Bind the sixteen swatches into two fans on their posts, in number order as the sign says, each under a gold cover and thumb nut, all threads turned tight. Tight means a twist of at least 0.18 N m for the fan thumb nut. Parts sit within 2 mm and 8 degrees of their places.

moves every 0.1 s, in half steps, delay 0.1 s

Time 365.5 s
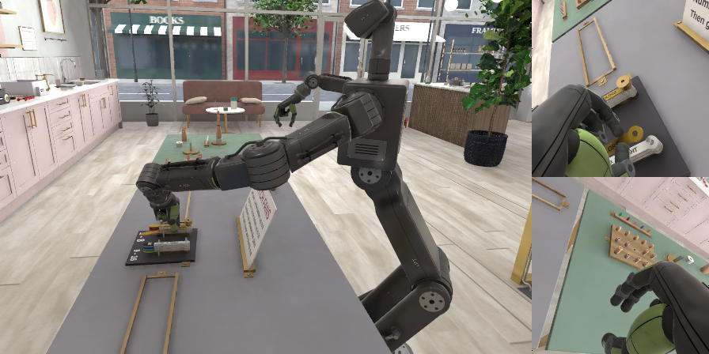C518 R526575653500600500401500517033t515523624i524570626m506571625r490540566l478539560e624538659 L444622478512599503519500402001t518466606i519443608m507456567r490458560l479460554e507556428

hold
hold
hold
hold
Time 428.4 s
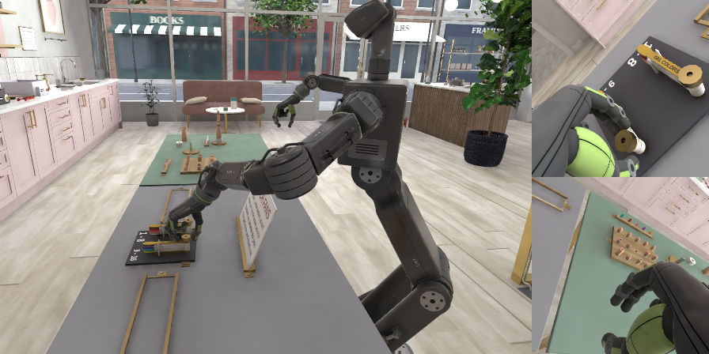C518 R525576654500600500401500517033t515523624i524570626m506571625r490540566l478539560e624538659 L450627480500600500599500510032t515477624i524430626m507430625r490460566l478461559e516561422

L500498500500390500500t500491501i500506500m500504501
L502500500498390500500
L504502502498410500500t500496500i500506500m500505500
L502502502498454500500t500501500i500504500m500506500
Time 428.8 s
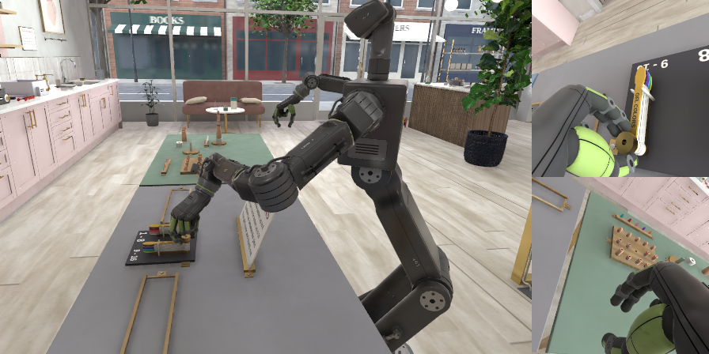C518 R525576654500600500401500517033t515523624i524570626m506571625r490540566l478539560e624538659 L450627480500600500562500578022t515471625i524435626m507433626r490460566l478461559e508573437

Lt501490497i499506498m499505498r500500499
L502500498t502479493i499510496m499508496r500500497l501500497
Lt503473490i498512495m499509495
Lr500500497
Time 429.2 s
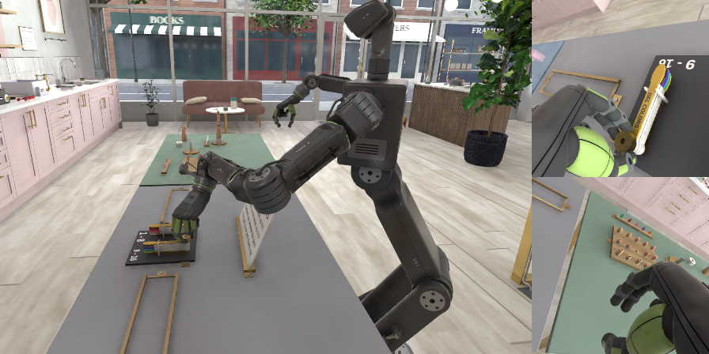C518 R525576654500600500401500517033t515523624i524570626m506571625r490540566l478539560e624538659 L450628481500600500553500585017t514469624i524436625m506438624r490460564l479461558e507574439

Lt503480494i498511497m500505498r500500497l501499498
Lt503481494l501499498
L500498498500520500500i498510497r500500497l500500498
L500498496500560500500t502483494m500505498l500500498
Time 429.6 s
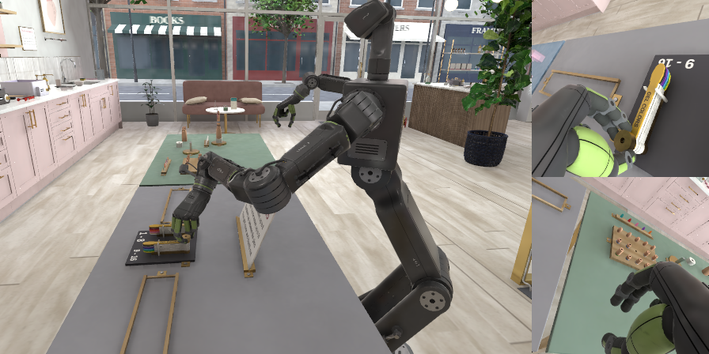C518 R525576654500600500401500517033t515523624i524570626m506571625r490540566l478539560e624538659 L450628481500600499554501584016t514468624i524436625m506438624r490460561l479460555e508574438

L500500496500594498500t502484495i499509497m500504498r500499497l500500498
L500500496500606498500t502483494i499510497m500505498l500499498
L502500498502606500500t502480493i499511497r500499498l500499498
L502500498502606500500t502478492i498512496m500506497r500499498
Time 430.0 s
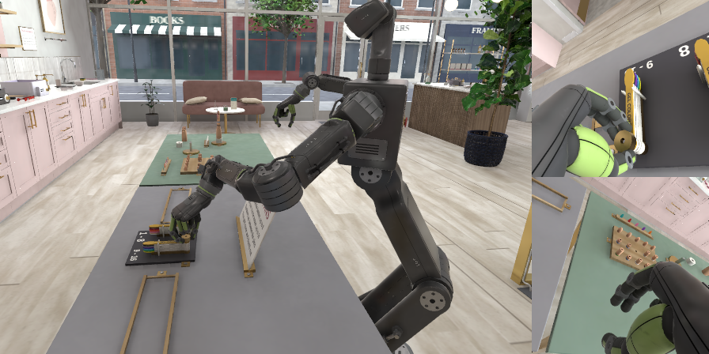C518 R526576654500600500401500517033t515523624i524570626m506571625r490540566l478539560e624538659 L450628480500600499595500533017t515469624i524436625m506438624r490459558l478459552e516564423

L502500498500600498500t502478492m500507497l500499499e528440455
L502500498500586498500r500499499
L502500498502576500500t502478492i498514496r499498499
L502500500502568500500t502479492i499513496
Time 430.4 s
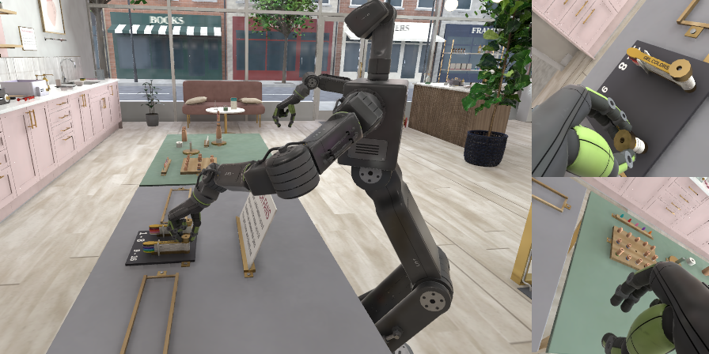C518 R525576654500600500401500517033t515523624i524570626m506571625r490540566l478539560e624538659 L450628480501600499594499465016t514468624i523436625m506438624r490458556l478458551e520554416

L502498498500562500500
L502500498500560500500
L502500500500558500500t503484495i498510497m500505498
L502498500500560500500t503482494i497511497m500506498
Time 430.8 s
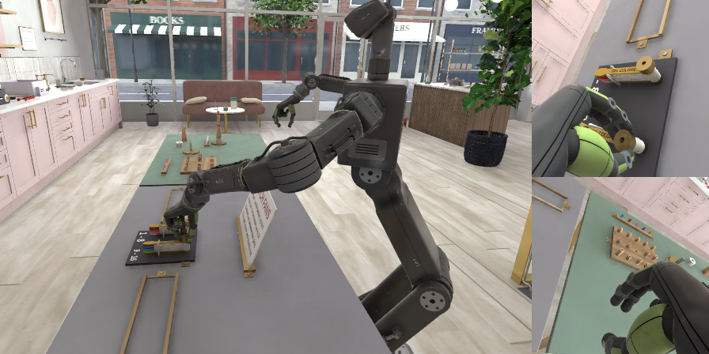C518 R525576654500600500401500517033t515523624i524570626m506571625r490540566l478539560e624538659 L449628480500600500569500428016t514468624i525436625m506437624r490457556l478458551e519553417

L502500498500566500500t503479493i497513496m500507497
L502498500500570500500
L504498500500578500500t502485495i499511496m500505498e469540539
L504500500500592500500t502486496i499510497m500504499
